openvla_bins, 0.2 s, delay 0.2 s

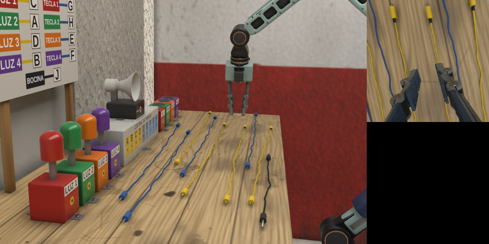R 202 -48 1598, 2 89 45, 99 4 -14, 30. Base. Camera 1205, 1 -98 -22

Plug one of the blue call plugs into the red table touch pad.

128 128 128 128 128 128 56 173 130 128
